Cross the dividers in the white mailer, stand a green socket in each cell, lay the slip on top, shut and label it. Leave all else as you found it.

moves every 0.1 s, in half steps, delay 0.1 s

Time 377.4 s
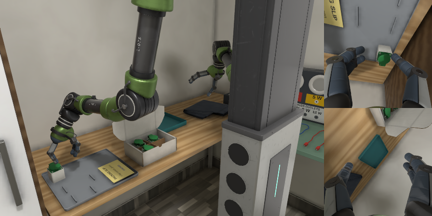C520 R549590569434574513425436483118t500432646i512567647m488567647e583561476 L390633467489599511433500426060t500539646i512462646m488463646e477558425

L421504522501510501500
L452502513
L476500506
hold
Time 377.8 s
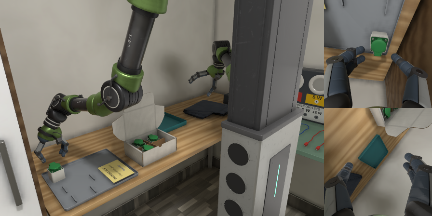C520 R549590569434574513425436483118t500432646i512567647m488567647e583561476 L380634470489599512429501429060t500539646i512462646m488463646e468554430

hold
hold
hold
L499518501500502503500m500499500
L499538501
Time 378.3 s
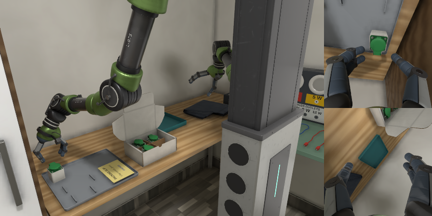C520 R549590569434574513425436483118t500432646i512567647m488567647e583561476 L380634470488599512429500429060t500539645i512462646m488463646e468554430

L499554501
L501558501500502500500
L500556500
L500552500
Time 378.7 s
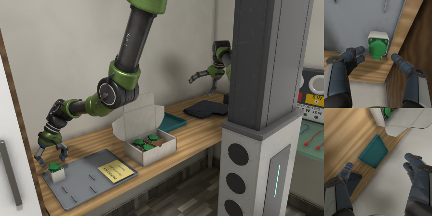C520 R549590569434574513425436483118t500432646i512567647m488567647e583561476 L379642470488599512429500430060t500539646i512462646m488462646e464552433

L501542499
L501532499t500496500i500504500m500504501
L501518499t500488500i500512500m500512501
L501510499t500494499i500505500m500505500
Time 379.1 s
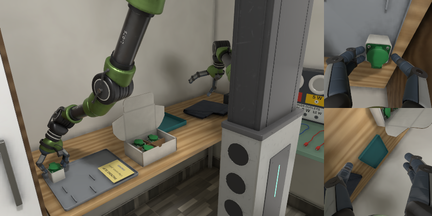C520 R549590569434574513425436483118t500432646i512567647m488567647e583561476 L379649470488599512428500430057t500537646i512464646m488464647e460549435

Lt500486497i500510498m500510498
Lt500478493i500517496m500517496
Lt500475492i500519495m500519495
Lt500473492i500521495m500521495
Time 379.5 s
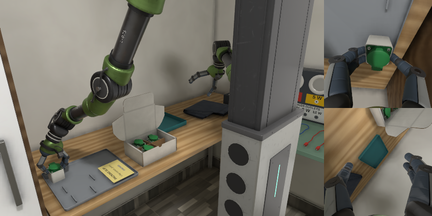C520 R549590569434574513425436483118t500432646i512567647m488567647e583561476 L379650470488599512428500430049t500533645i512467646m488467646e459549435

Lt500474492
hold
L503494497
L503480497
L501456499
L501426499
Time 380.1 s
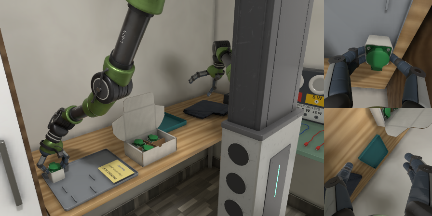C520 R549590569434574513425436483118t500432646i512567647m488567647e583561476 L379647470488599512428500430049t500533645i512467646m488467646e461550434

L507404499
L514394498
L538402501
L569424503
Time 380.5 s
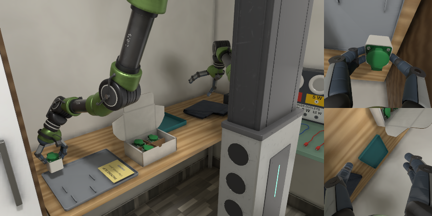C520 R549590569434574513425436483118t500432646i512567647m488567647e583561476 L381632470488599512428500430049t500533645i512467646m488467646e469555429

L604448506
L629462506
L644470509
L648474510500502500500
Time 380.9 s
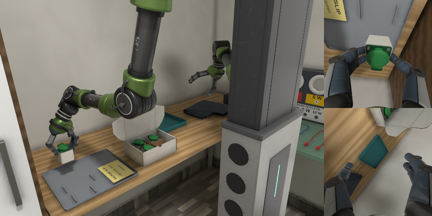C520 R549590569434574513425436483118t500432646i512567647m488567647e583561476 L398625472488599512428499430049t500533645i512467646m488467646e484559422

L648476513
L648478516
L647480522
L647482527
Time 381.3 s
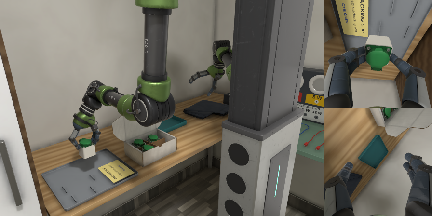C520 R549590569434574513425436483118t500432646i512567647m488567647e583561476 L422621475487598512428499431049t500533645i512467646m488467646e496562413

L645486534
L645488543
L641492551
L637494561501502499500
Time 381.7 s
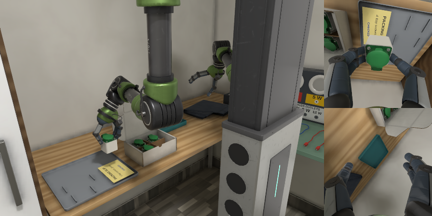C520 R549590569434574513425436483118t500432646i512567647m488567647e583561476 L444619481487598512428499431049t500533645i512467646m488467646e500562408

L632498570
L627502580
L622506590
L617510596
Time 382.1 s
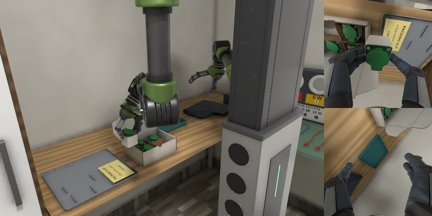C520 R549590569434574513425436483118t500432646i512567647m488567647e583561476 L464619493487598512427499431049t500533645i512467646m488467646e498562413

L610512603
L604516608
L598516611500502497500
L593518610
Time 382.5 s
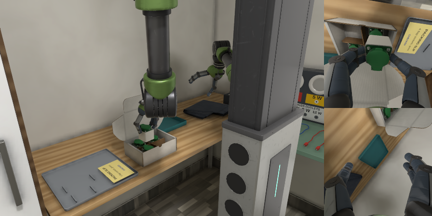C520 R549590569434574513425436483118t500432646i512567647m488567647e583561476 L481622510487598512427499431049t500533645i512467646m488467646e499560429

L580516600
L564512582
L543508555
L525502528
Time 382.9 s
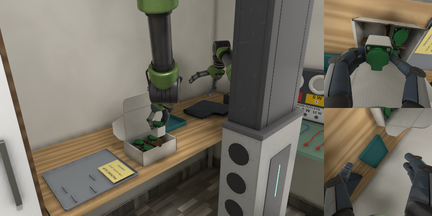C520 R549591569434574513425436483118t500432646i512567647m488567647e583561476 L492624525488599512427499432049t500533645i512467646m488467646e503555445

L511500509
hold
hold
hold
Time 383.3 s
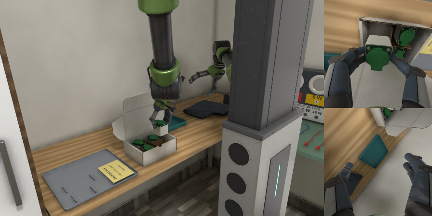C520 R549590569434574513425436483118t500432646i512567647m488567647e583561476 L494625526488599512427500432049t500533645i512467646m488467646e503554447

L511508488499502499500
L521520479497504497500
L523532474497506497500
L518536478
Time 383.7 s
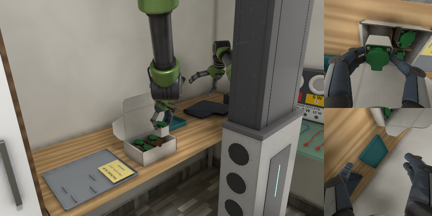C520 R549591569434574513425436483118t500432646i512567647m488567647e583561476 L496627524490599511426500433049t500533645i512467646m488467646e504554445

L509538486
L505536493
L502528496
L501516499
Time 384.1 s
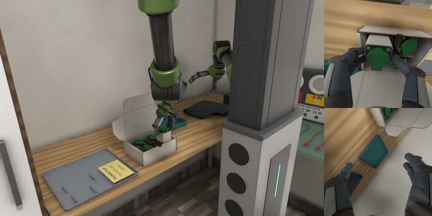C520 R549590569434574513425436483118t500432646i512567647m488567647e583561476 L497633523490599511425500434049t500533645i512467646m488467646e504554446

L500506500501500499500
L500502497t500475493i500522494m500522494
hold
hold
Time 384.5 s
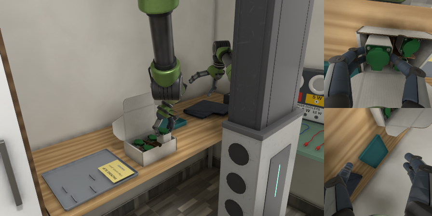C520 R549590569434574513425436483118t500432646i512567647m488567647e583561476 L497634523490599512425501434049t500533645i512467646m488467646e504554446

hold
hold
L502502496
L502504493
L503508492
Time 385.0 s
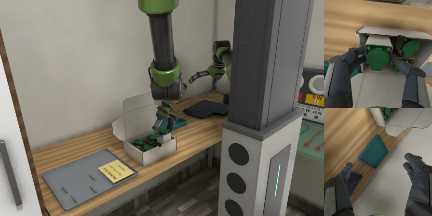C520 R549590569434574513425436483118t500432646i512567647m488567647e583561476 L497635523491599512425501434049t500533645i512467646m488467646e504554446

L502512493
L500514494
L499514496
L499512496
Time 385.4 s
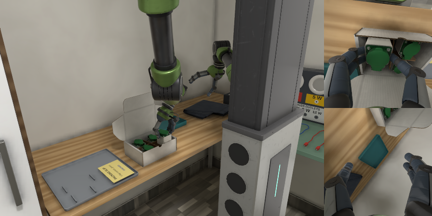C520 R549590569434574513425436483118t500432646i512567647m488567647e583561476 L498637522490599512425501434049t500533645i512467646m488467646e504554446

L496510493
L495508491
L491506490
L489506488
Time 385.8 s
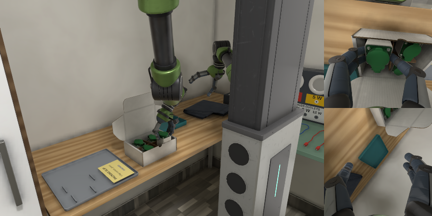C520 R549590569434574513425436483118t500432646i512567647m488567647e583561476 L497639521491599512425501434049t500533645i512467646m488467646e504554446

L488504487
L488504487
L488504487
L488504487
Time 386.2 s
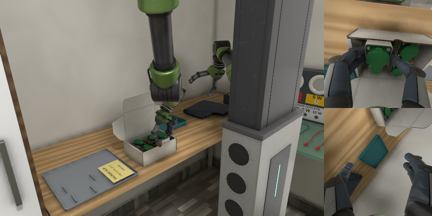C520 R549590569434574513425436483118t500432646i512567647m488567647e583561476 L495640520491599512425501434049t500533645i512467646m488467646e504555444

L488504487
L489502488
L488502489
L492502491501500499500
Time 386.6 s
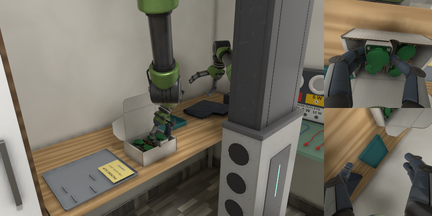C520 R549590569434574513425436483118t500432646i512567647m488567647e583561476 L493641518491599512425501434049t500533645i512467646m488467646e503556442

L496504496504500496500
L503504500506500495500
L505504506507500493500
L508504509508500491500
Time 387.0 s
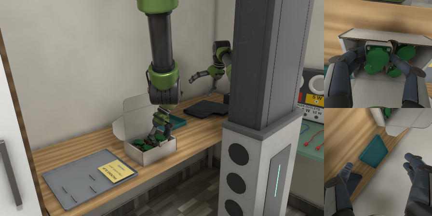C520 R549590569434574513425436483118t500432646i512567647m488567647e583561476 L493641518493599514425504434049t500533645i512467646m488467646e502556441

L509504508508500491500
L509504508508500491500
L509502508509500492500
L509502508509500492500
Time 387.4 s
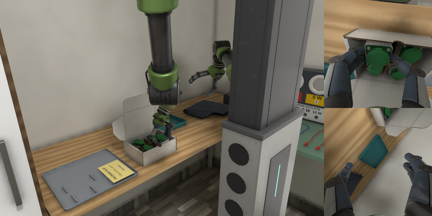C520 R549590569434574513425436483118t500432646i512567647m488567647e583561476 L495642520498598518425510434049t500533645i512467646m488467646e502556440

L509502508509500492500
L508504509506500492500
L507504507506500492500
L505508506
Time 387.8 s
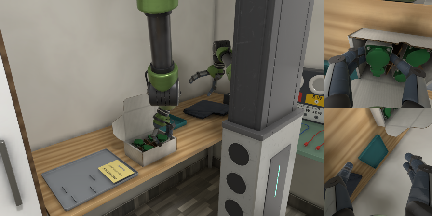C520 R549590569434574513425436483118t500432646i512567647m488567647e583561476 L496643522502598522426516435049t500533645i512467646m488467646e502557440

L502510506504500496500
L500512503
L497512503
L497514500499500501500
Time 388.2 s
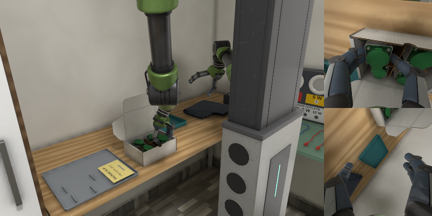C520 R549590569434574513425436483118t500432646i512567647m488567647e583561476 L496645523504597524426519435049t500533645i512467646m488467646e501556440

L497514500497500505500
L496514498492500509500
L496514496491500511500
L496514496491500511500
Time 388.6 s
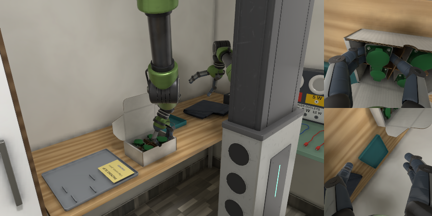C520 R549590569434574513425436483118t500432646i512567647m488567647e583561476 L496647523500598521426514435049t500533645i512467646m488467646e502555444

L500514497492500509500
L500514497
hold
hold
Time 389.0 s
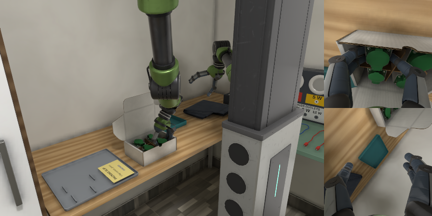C520 R549590569434574513425436483118t500432646i512567647m488567647e583561476 L496649522496598517425509434049t500533645i512467646m488467646e503553448

L500498497
hold
hold
hold
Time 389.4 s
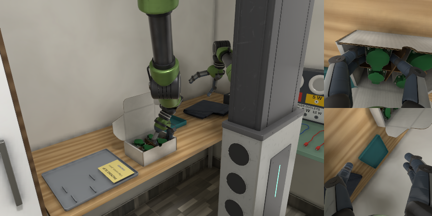C520 R549590569434574513425436483118t500432646i512567647m488567647e583561476 L496649522496598517425509434049t500533645i512467646m488467646e503553448

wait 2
Lt500482496i500516496m500515496
Lt500495499i500505499m500505499
Lt500501500i500499500m500499500
Lt500501500i500498500m500498500
